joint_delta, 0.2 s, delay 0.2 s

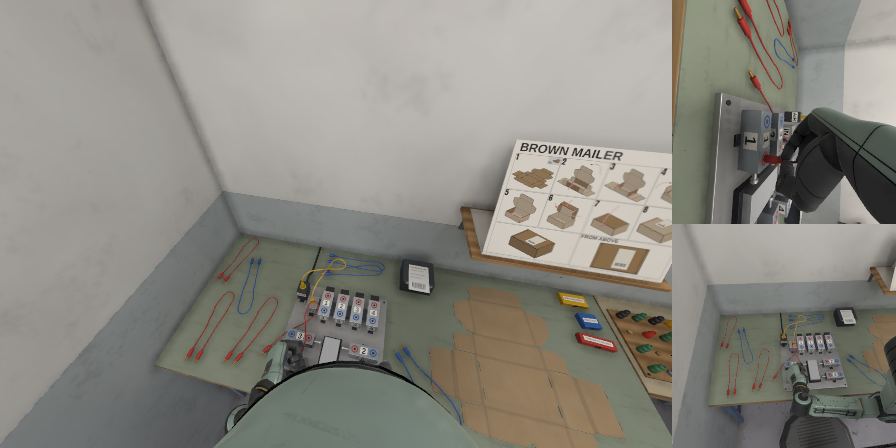R joints -78 -24 122 -59 -96 24, 313 132 80, 38 -64 -67, 87 50 2, 0, tips 19 46 127, 25 64 128, 8 52 82, -13 48 74. Torso joints 771. Base. Head 7 46. Camera 111 9 892, 69 8 -72, 11 -99 0

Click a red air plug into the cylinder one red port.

R492505511495486488514t503487502i498515502m500500508r500500505
